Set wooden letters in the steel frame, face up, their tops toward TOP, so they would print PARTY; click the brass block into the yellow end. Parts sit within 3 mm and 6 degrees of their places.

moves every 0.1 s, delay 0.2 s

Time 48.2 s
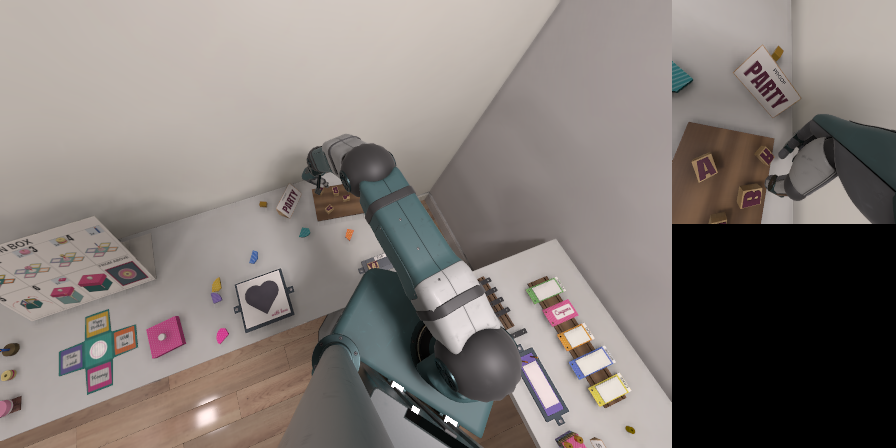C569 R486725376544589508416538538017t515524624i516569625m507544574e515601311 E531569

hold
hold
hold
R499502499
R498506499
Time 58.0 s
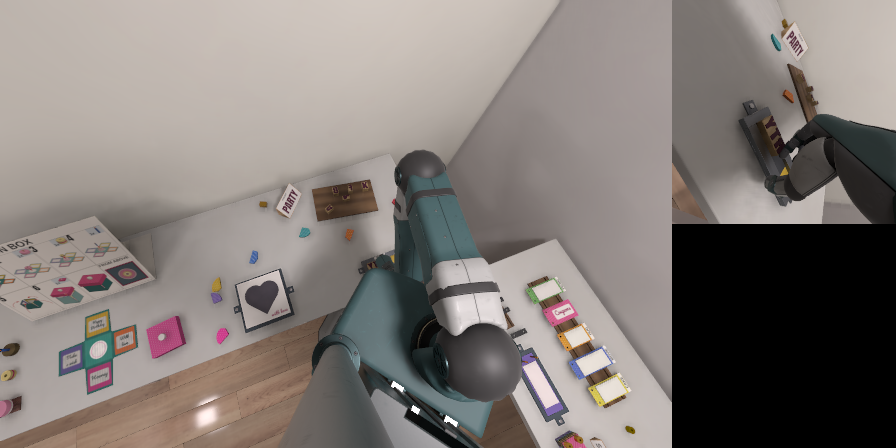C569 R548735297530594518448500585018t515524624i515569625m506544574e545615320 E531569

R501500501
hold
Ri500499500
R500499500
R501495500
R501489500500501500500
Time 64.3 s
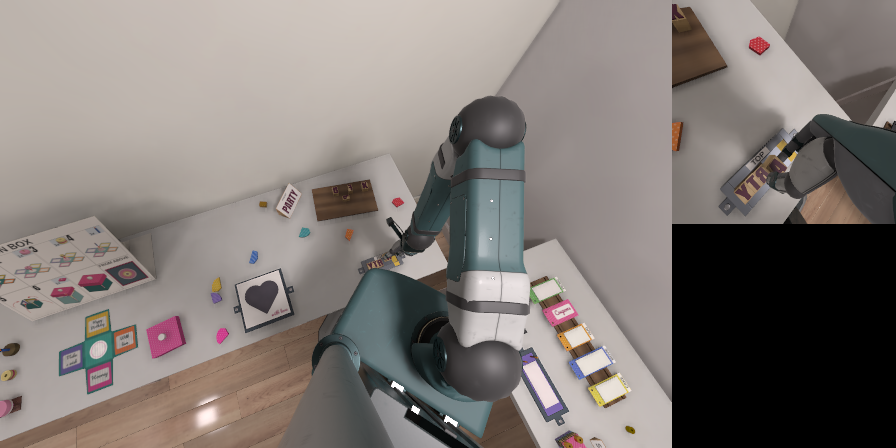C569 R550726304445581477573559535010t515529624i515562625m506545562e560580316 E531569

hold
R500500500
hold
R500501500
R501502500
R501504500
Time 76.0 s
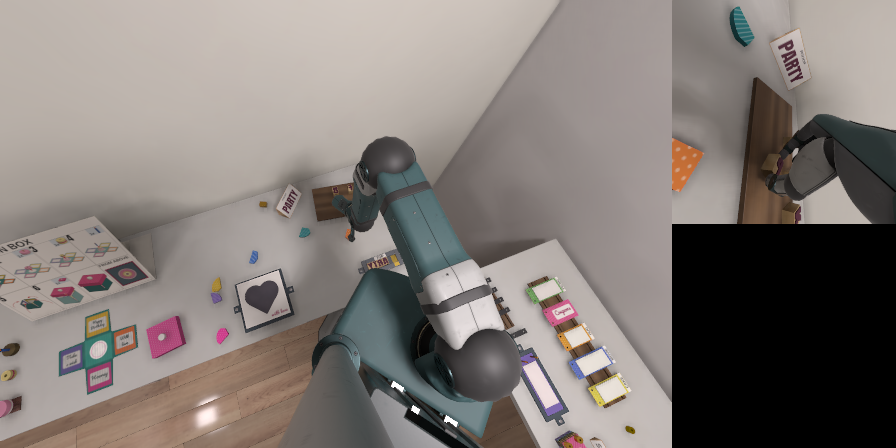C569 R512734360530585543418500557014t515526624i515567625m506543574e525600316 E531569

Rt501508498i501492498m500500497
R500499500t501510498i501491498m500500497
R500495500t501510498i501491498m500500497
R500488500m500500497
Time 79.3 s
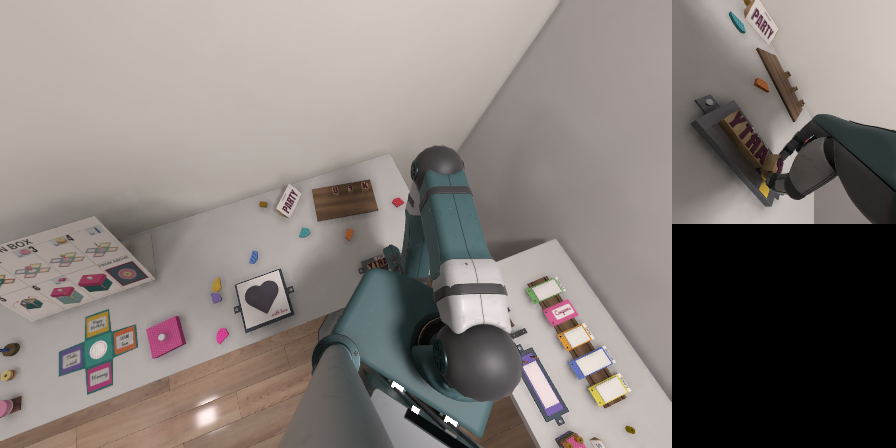C569 R553733305525595520465489593013t515527624i515565625m507545563e553613321 E531569

R499503504489500500500t500507498i501493498
R499503503491500501500t500502499i501497499
R498503501t500499500i500501500
Rt500497500i500503500
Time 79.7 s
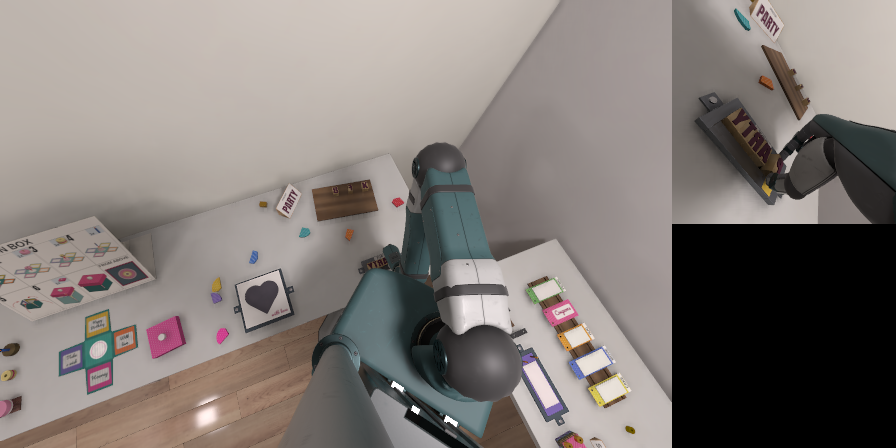C569 R553734306525596511464499593013t515527624i515565625m507545563e553607321 E531569

Rt500495500i500505500
Rt500493500i500508500m500499505
Rt500495500i500506500m500498507
Rt500498500i500503500m500499509
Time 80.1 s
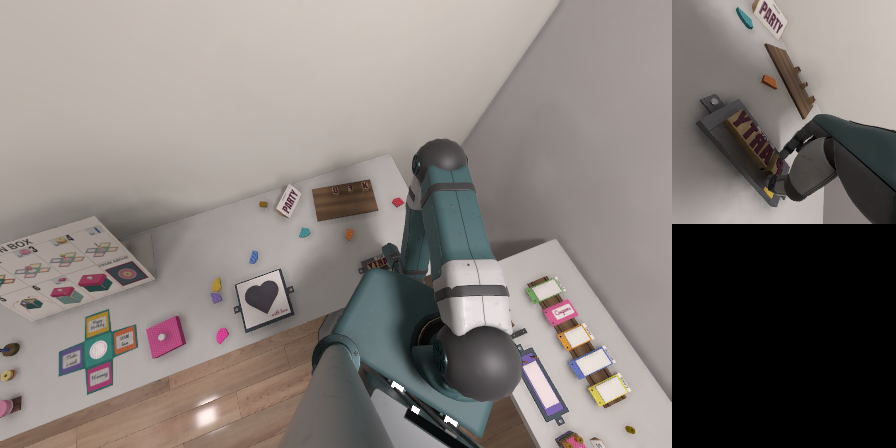C569 R553735306525596510464500593019t515523624i515569625m507545563e552608321 E531569

hold
R500499499m500501504
R500494499m500501503
R500488500
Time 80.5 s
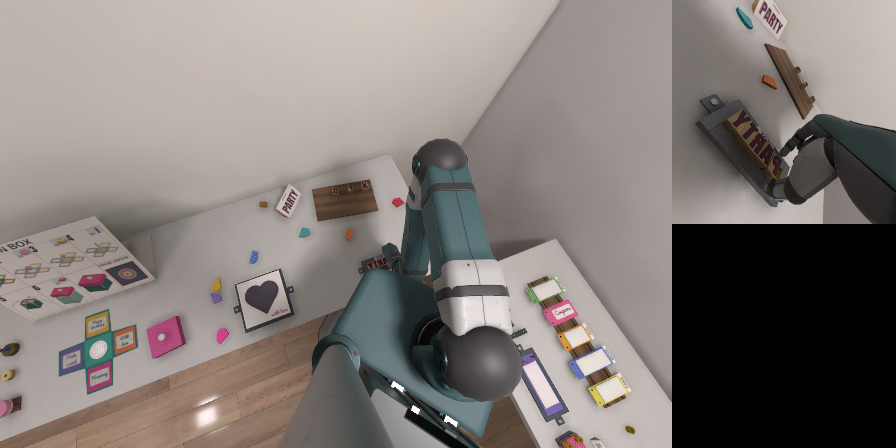C569 R553735306525596510464500593024t515520624i515574625m507543572e552608321 E531569

R498475501
R495464503500498500500
R483465508500492499500t500504500i500496500m500500499
R469474513500487499500t500499500i500500501m499500500
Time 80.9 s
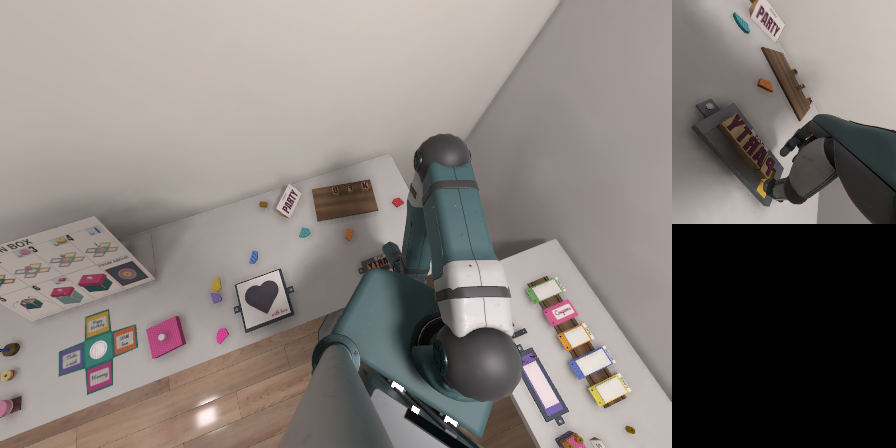C569 R552727306525596510464500593024t515520624i515574625m507544574e551597320 E531569

R455486520501482499500t500503500i500496500m500500499
R446495524501480499500t500500501i500501500m500500501
R441499526501480499500i500500499
R440500526502481499500t500499500i500501500
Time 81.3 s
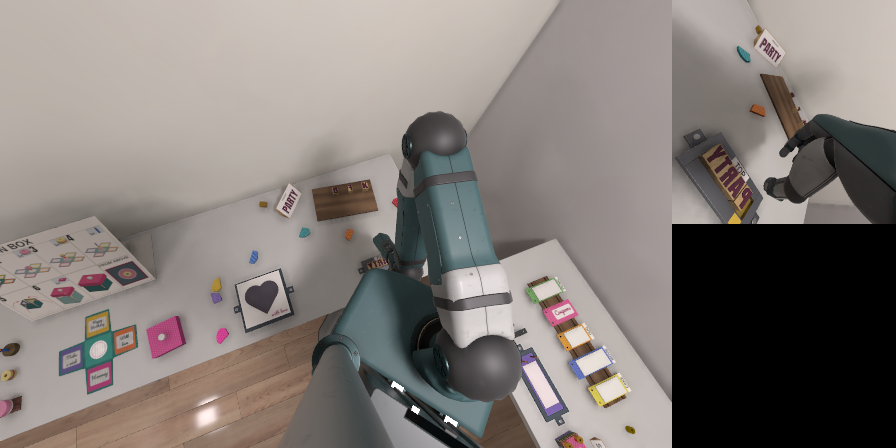C569 R538718312524596516446500584021t515521624i515572626m506544574e534585316 E531569

R439500526502483499500
R440500526502484499500
R439500526502486499500
R439500525501487499500
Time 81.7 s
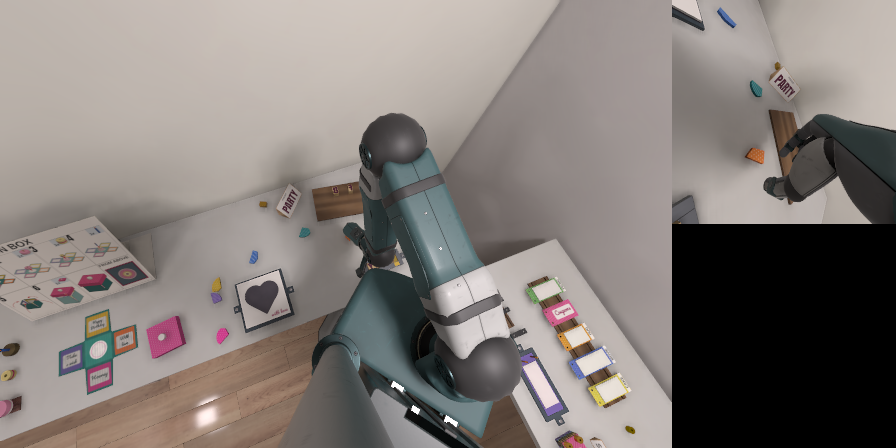C569 R513718324521595524426500567022t515521624i515573625m506544575e518580308 E531569

R439499525501488499500
R440499525502489499500
R440500525502490500500
R440500525502491500500
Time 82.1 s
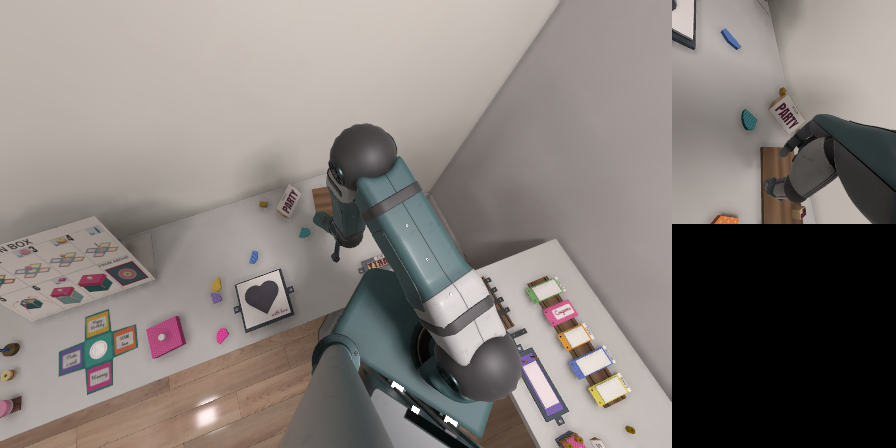C569 R488718335518594529414500552022t515521624i515573626m506544575e508580302 E531569

R440500525502491500500
R441500525502492500500
R441499526502492500500
R441500526503492500500
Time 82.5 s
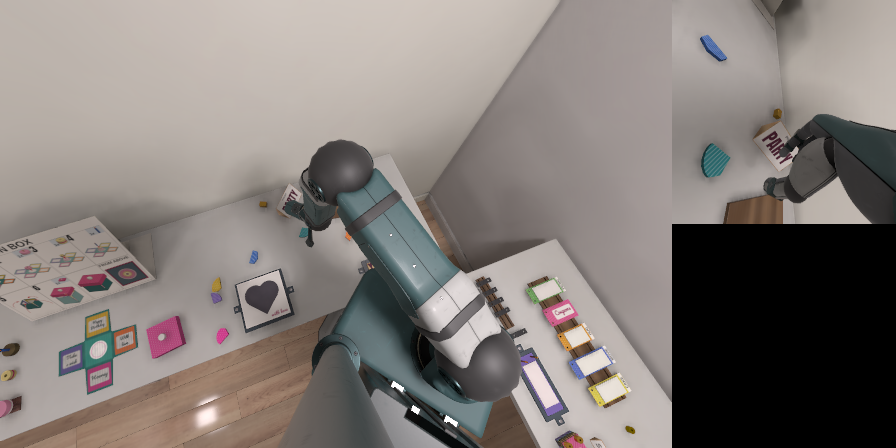C569 R464718346515593534408500540022t515521624i515573626m506544575e501585298 E531569

R442505525503493500500
R445512523502494500500
R456520518502495500500
R471525512
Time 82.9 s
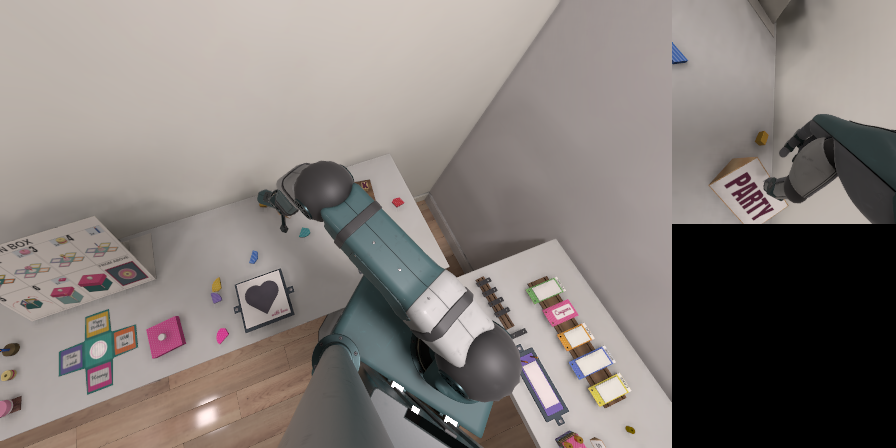C569 R439719357512591538405500530022t515521624i515573626m506544575e495599296 E531569

R486522505
R495514501
hold
R500502499
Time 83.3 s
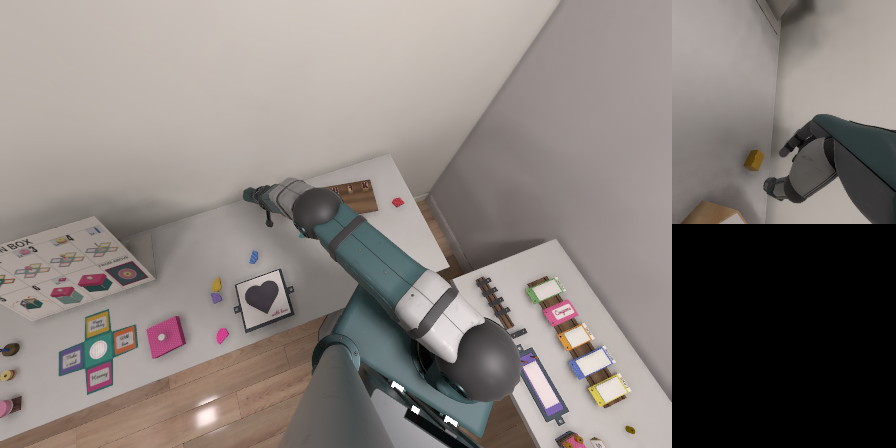C569 R429728362511591540404500527022t515521624i515573626m506544575e494613295 E531569

R500501500500500500500
hold
R501500500
hold
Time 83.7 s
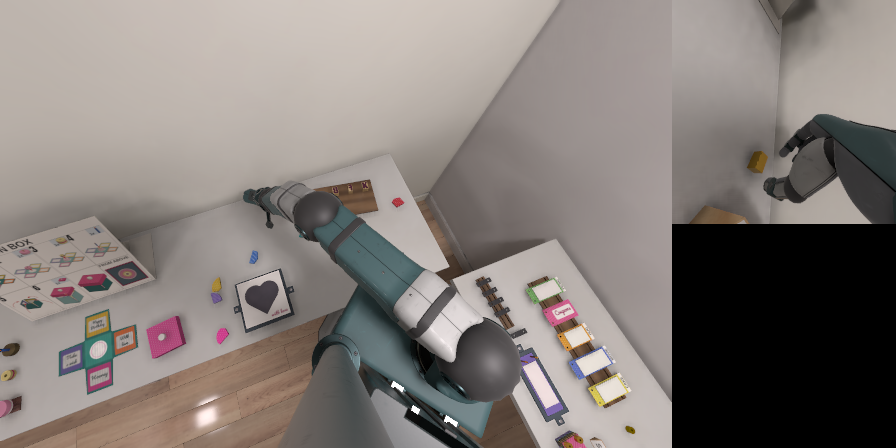C569 R428729362511591540404500527022t515521624i515573626m506544575e493614295 E531569

R499502499501499500500
R497506498
R497513498501498499500
R497518498t500505500i500495500
R498516498
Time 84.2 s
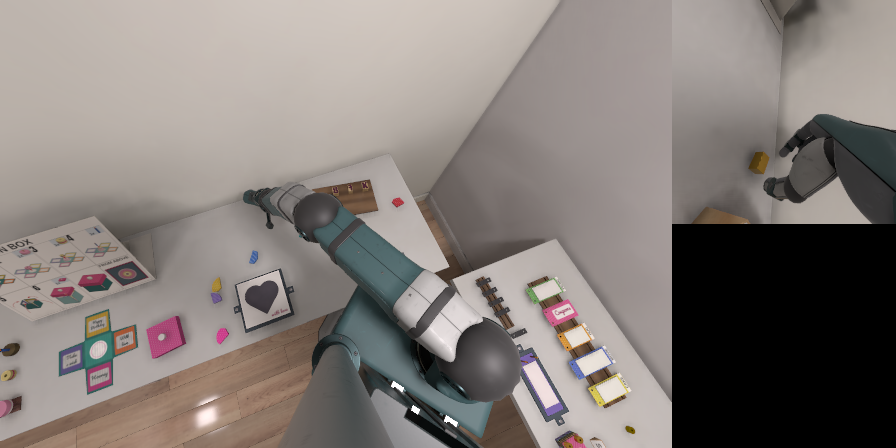C569 R427731361511591541403500526022t515521624i515573626m506544575e493617295 E531569

R499510499i500494500
R500504500t500504500i500494500
Ri500497500
Rt500499500
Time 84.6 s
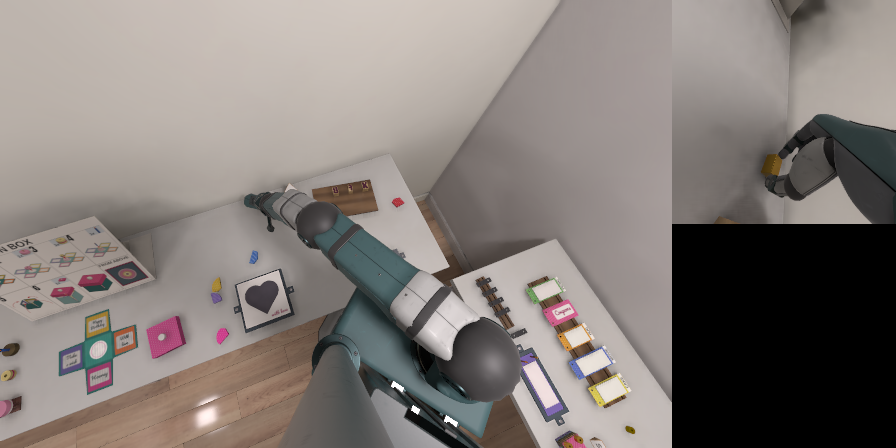C569 R427736361511591541403500525016t515525624i515568626m506544575e494623294 E531569

Rt500504499i500495498m500500499
Rt500508498i501491497m500500497
Rt501511498i501490497
Rt501510498m500500497
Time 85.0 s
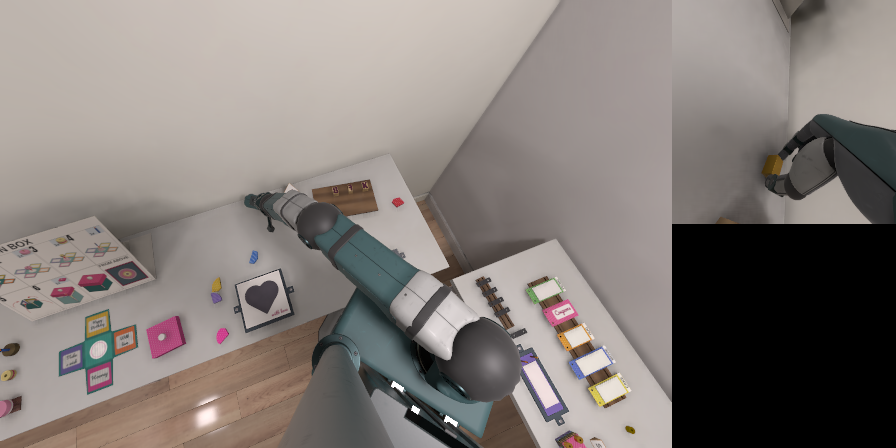C569 R427737361511590541403500525014t515525624i515566625m506544574e494623294 E531569

R500495500t501510498m500500497
R500487500i502490498m500500497
R502472499m500500497
R506460497
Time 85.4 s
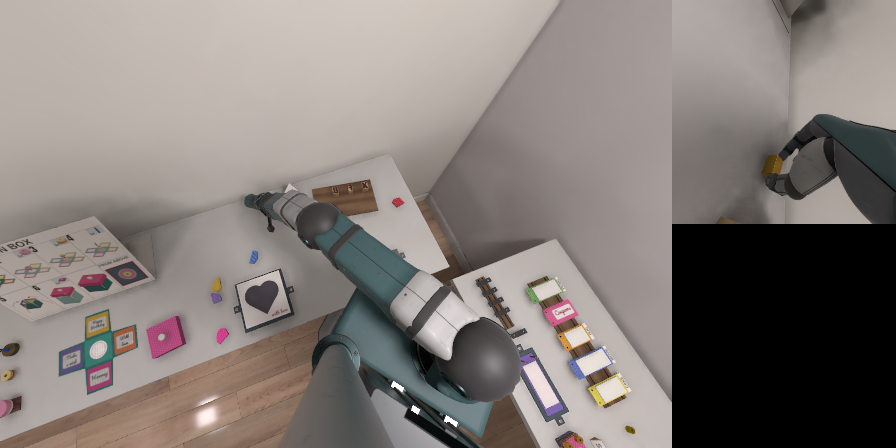C569 R427736361511591541403500525013t515526624i515565625m507544570e494621294 E531569

R520459492499502501500m500500497
R535468486499505501500
R549482480498506502500
R558493476498508502500m500500497
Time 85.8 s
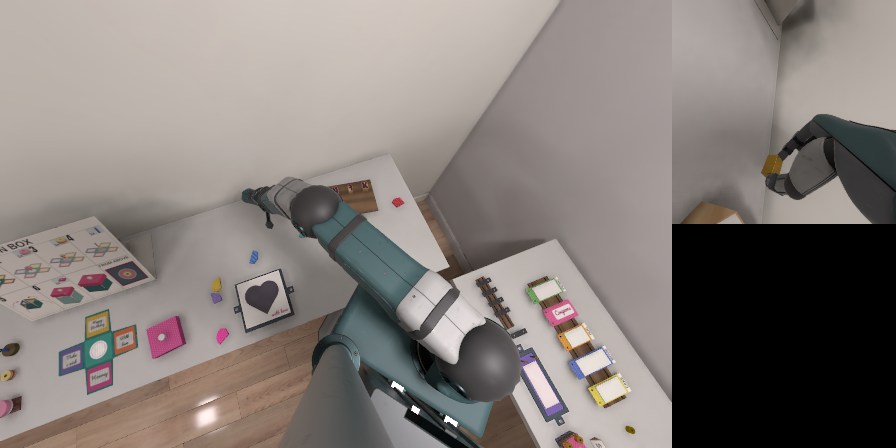C569 R432721359511591541404499527013t515526624i516565625m507544567e494599296 E531569

R562499475497509502500
R563500475497509501500
R563500476497509501500m500501498
R563500475498510502500
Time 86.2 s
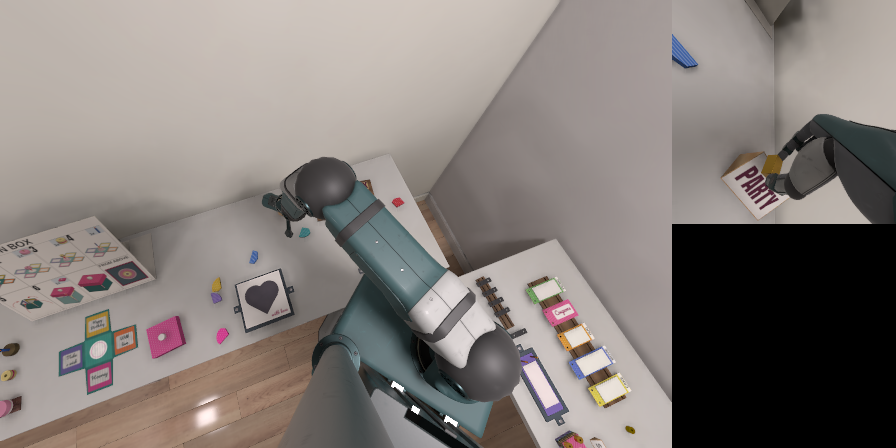C569 R455718349512592537407497537013t515526624i516565625m507544564e500586298 E531569

R564500475498511502500
R563500476498511502500
R563500476498512502500
R563501476498513502500
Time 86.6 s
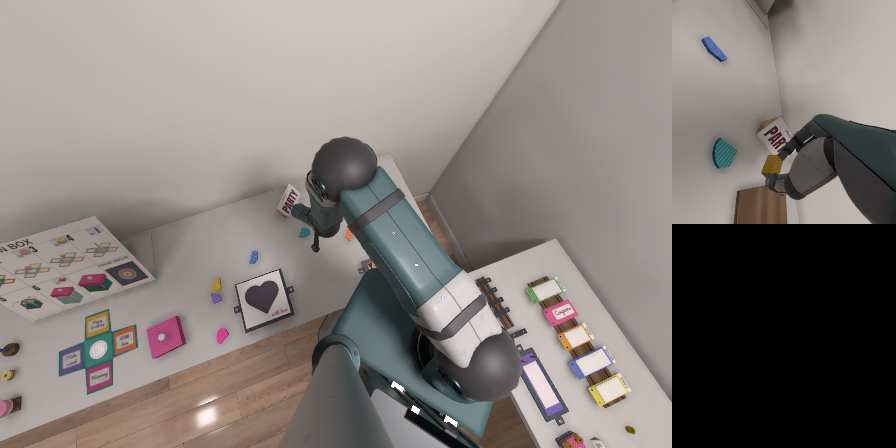C569 R481718338514594532414495550014t515526624i516565625m507545562e508580302 E531569

R563500476498514502500
R563500476498515502500
R564500476498517502500
R564501476499518502500
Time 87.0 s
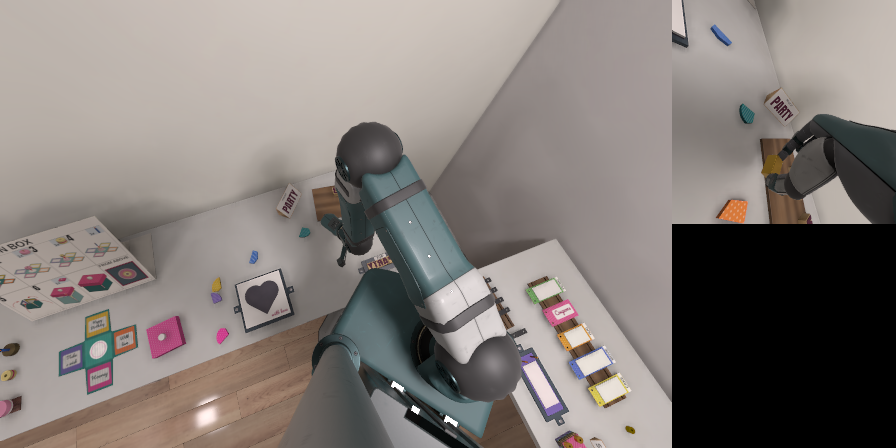C569 R507718327516595527425494566014t515526624i516565625m507545562e518581309 E531569

R564500476499519502500
R563501475499521502500
R562504476499523502500
R560509477500523502500
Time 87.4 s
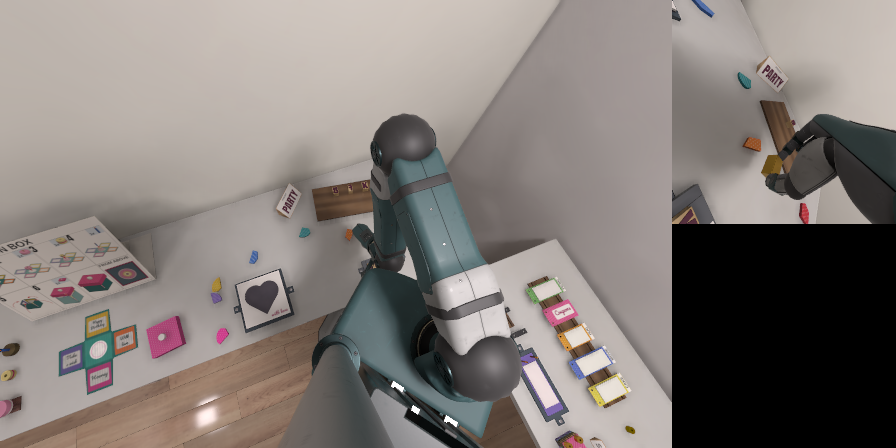C569 R533718317519596520446493584014t515526624i516565625m507545562e536587317 E531569

R548517482500520502500
R534524487500515501500
R519521493500508500500
R508514497
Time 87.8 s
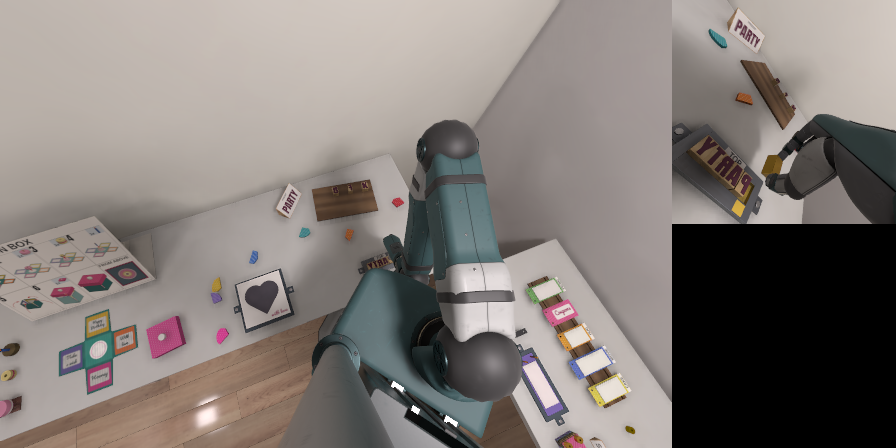C569 R554723308520597514473492596014t515526624i516565625m507545562e556600321 E531569

R503506500
hold
hold
hold
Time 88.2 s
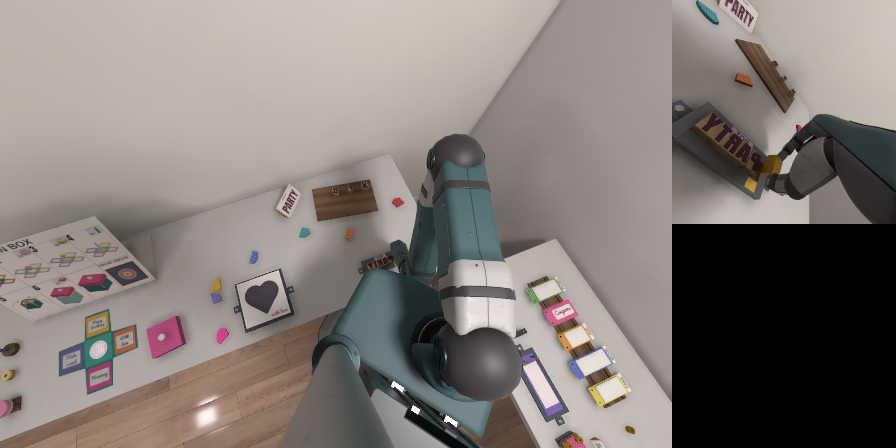C569 R557728307521597513478492597014t515526624i516565625m507545562e559604321 E531569

R500501500500501500500
R500504500501501501500
R501507500502502501500
R501510500502502501500
R500508500
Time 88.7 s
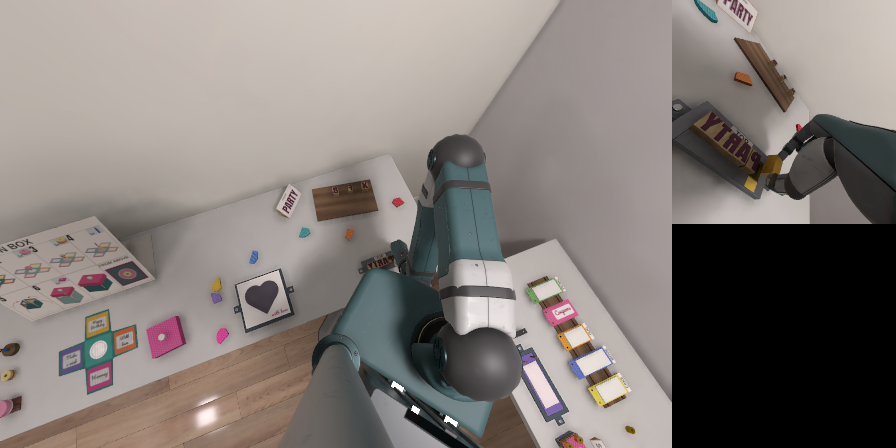C569 R557729307521597513479491597014t515526624i516565625m507545562e559606321 E531569

R499505500
R497502500500499500500
R496501498500498500500
R497500498
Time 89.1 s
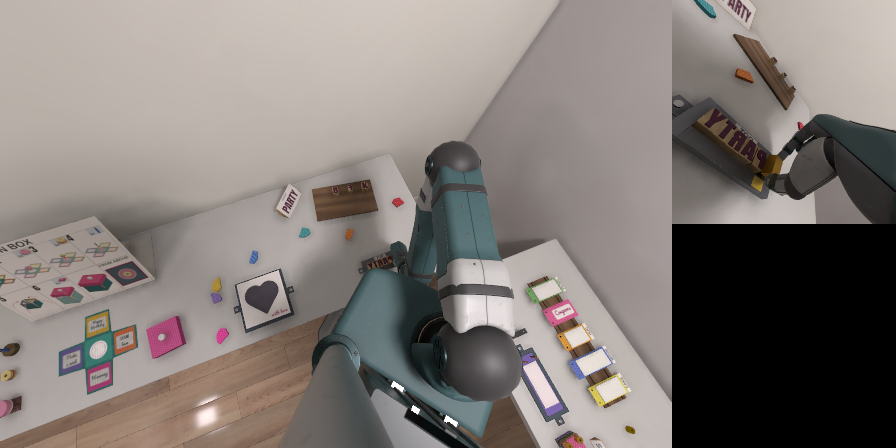C569 R557732307520597515480490597014t515526624i516565625m507545562e559610321 E531569

R499500499
R501501500
R501502500
R500502499
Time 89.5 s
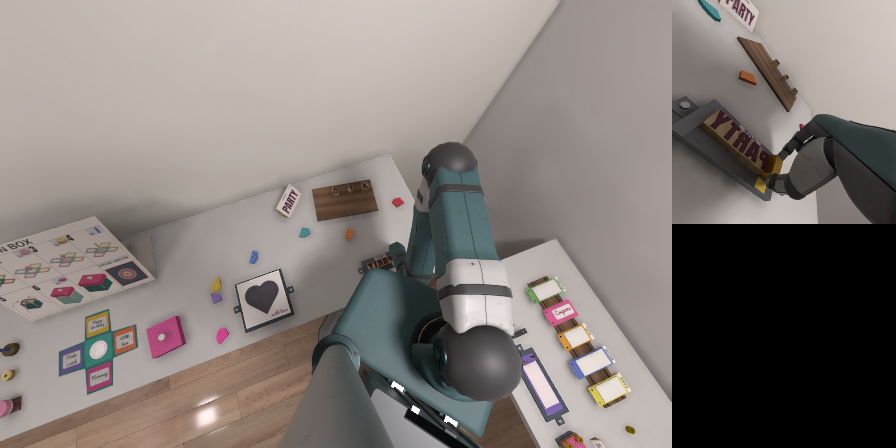C569 R556732307520597515479490597014t515526624i516565625m507545562e558610321 E531569

R500502499499500500500
R501502501494500500500
R501503504489500500500t501508498i500493498
R500503503491500500500t500503499i500498499
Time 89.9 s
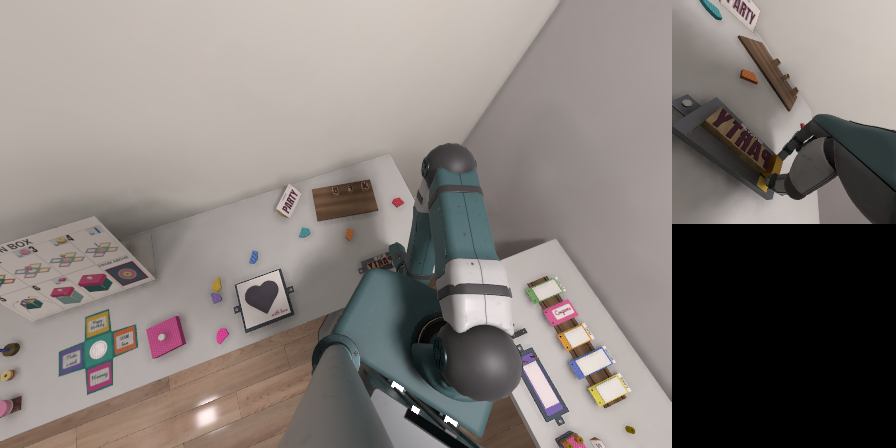C569 R557734306520597513479491597014t515526624i516565625m507545562e558609321 E531569

R500502501t500499500i500501500
Rt500496500i501503500
Rt500495500i501505500
Rt500493500i500508500m500499505
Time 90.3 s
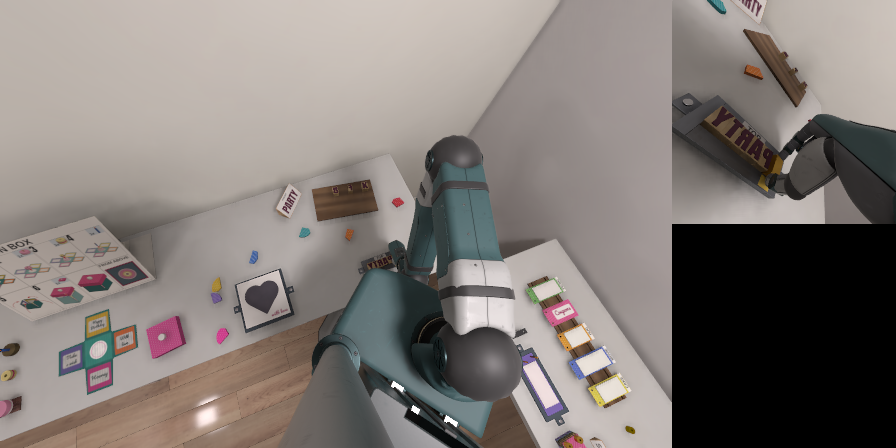C569 R557735307520598504478501598016t516525624i515567625m507545562e558605321 E531569

Rt500496500m500498507
Ri499503500m500498508
Rm500500506
R500499500m499500505
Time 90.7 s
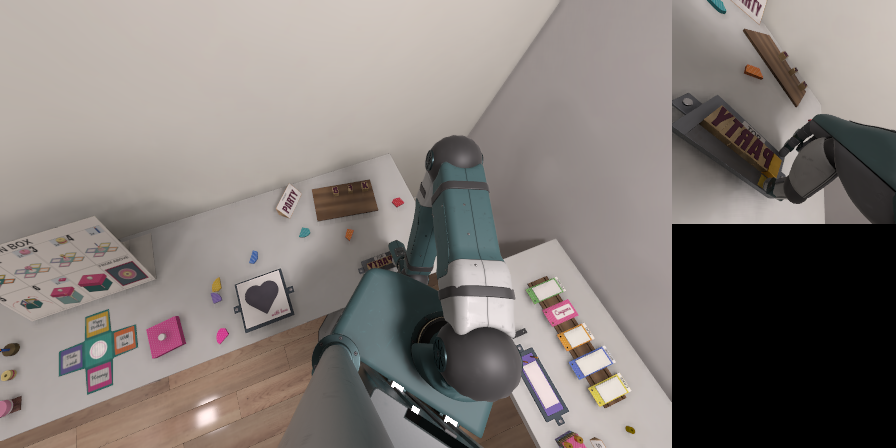C569 R557735307520598504478500598025t515520624i516574626m507543568e558605321 E531569

R500497500
R500494500
R500492497
R500493494500501500500
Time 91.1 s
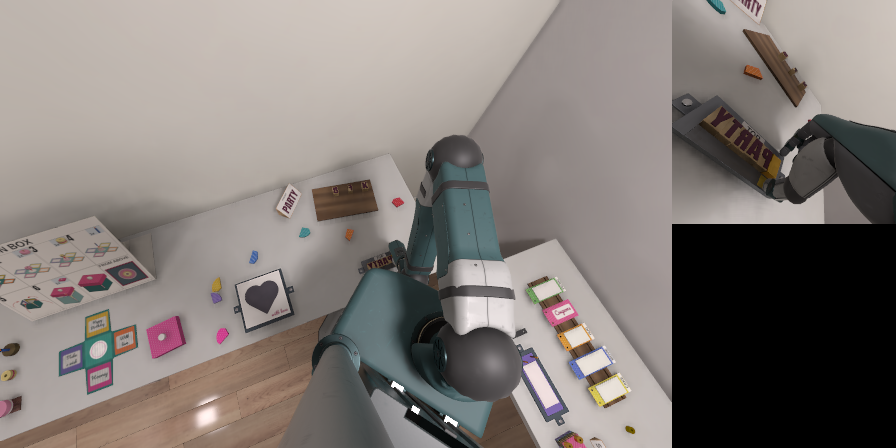C569 R557734307520598504478500598025t515519624i515574625m506543573e558604321 E531569

R501495488
R502498483500502500500
R502500484
R501501490
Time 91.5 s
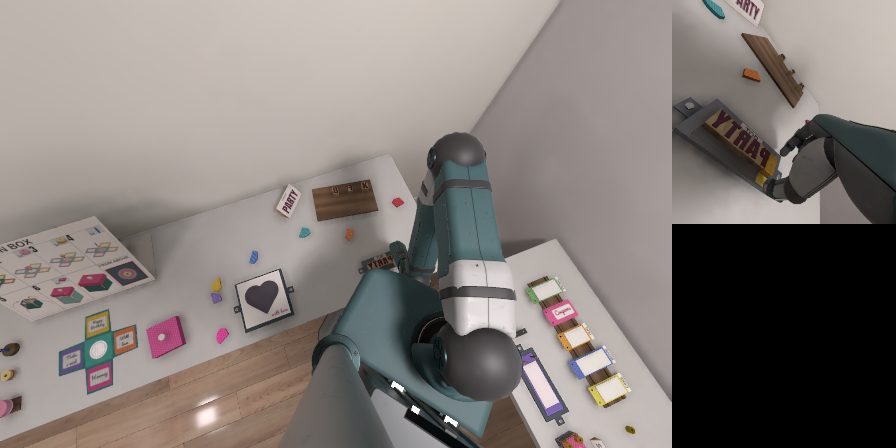C569 R557731303520598504479500598025t515519624i515574625m506543574e559604321 E531569

R500502495500501500500
R500504499
R500509500500500500500
R500513500
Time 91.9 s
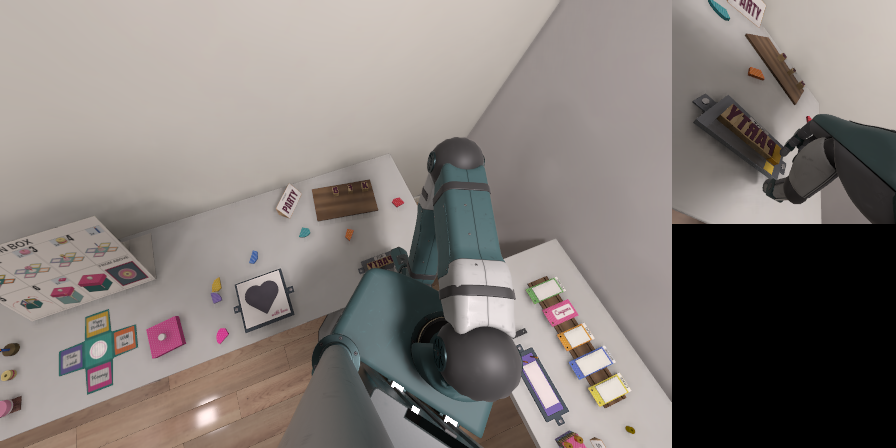C569 R557732300519598504481500598025t515519624i515574625m506543574e560607321 E531569

R500513499
R501514499
hold
hold
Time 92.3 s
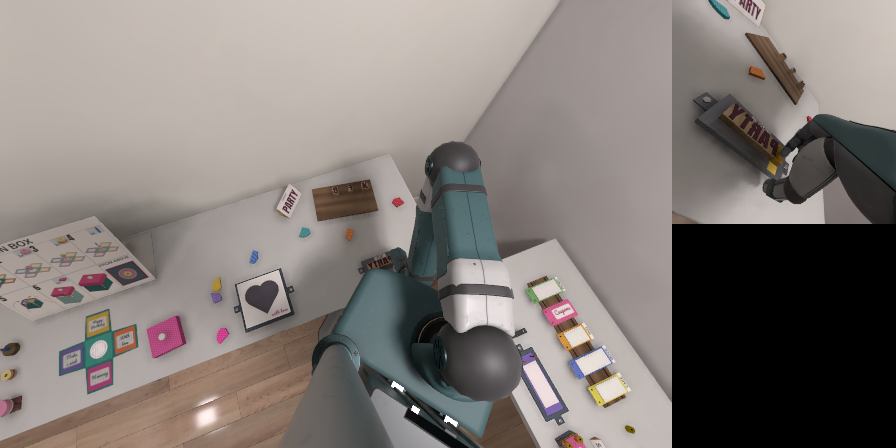C569 R557734301519598506481497598024t515519624i514573624m506543574e559610322 E531569

Ri502502502
Ri502503502
hold
R501507499
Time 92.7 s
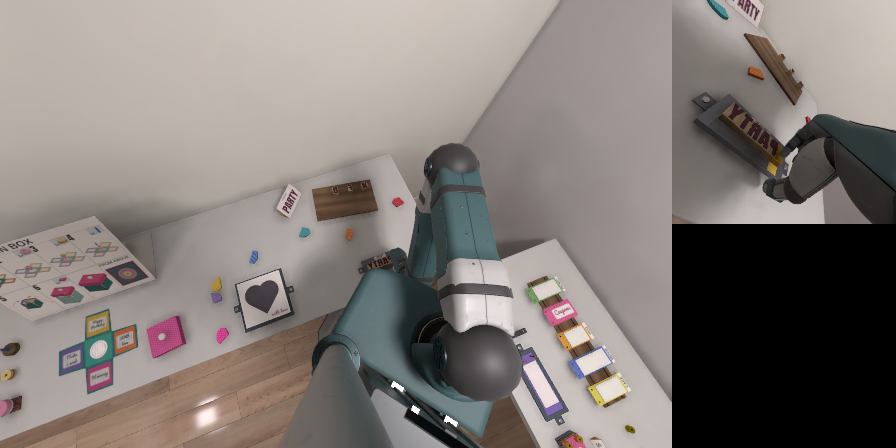C569 R557734301519598508481496598024t515519624i514573624m506543574e559611322 E531569

R501502499i503503502
R501497500i503503502
R500494501497499499500
R499494506499495497500
R497498512501491495500i499498499
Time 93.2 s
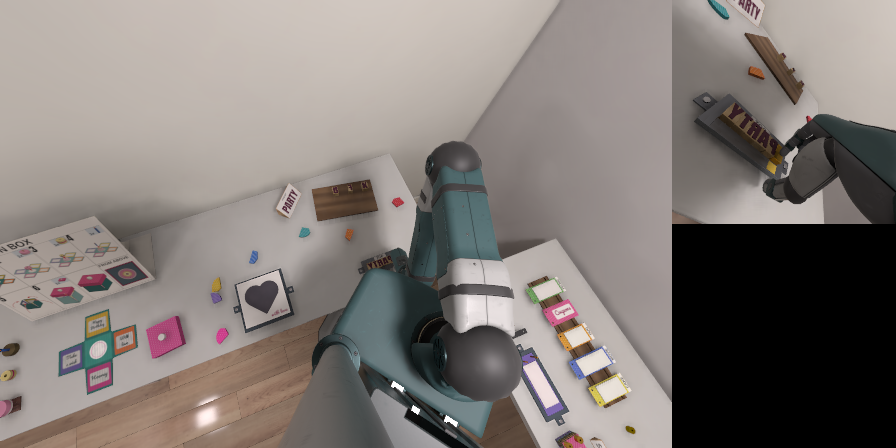C569 R557732300519598505481499598025t515519624i517576626m506543574e559608321 E531569

R496504515501489493500i498498499
R496508515501489493500t500505500i499492499
R498509509501493496500t500504500i499494499
R499509504t500504500i500494499
